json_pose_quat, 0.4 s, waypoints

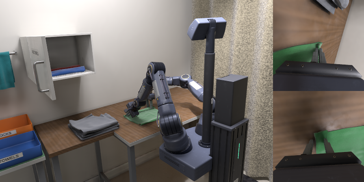R 624 -113 20, -6 0 -100, -100 3 6, 37. L 610 120 23, 76 -1 -65, 65 -1 76, 3. Base. Camera -684 951 665, 78 -56 -28, -59 -80 -6
{"right": {"position": [0.624, -0.113, 0.020], "rotation": [0.019, 0.698, -0.716, -0.021], "gripper": 0.037}, "left": {"position": [0.610, 0.120, 0.023], "rotation": [0.296, 0.645, 0.640, 0.294], "gripper": 0.003}, "base": [0.000, 0.000, 0.000]}

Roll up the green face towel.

{"right": {"position": [0.626, -0.113, 0.018], "gripper": 0.034}, "left": {"position": [0.610, 0.121, 0.022], "gripper": 0.000}}
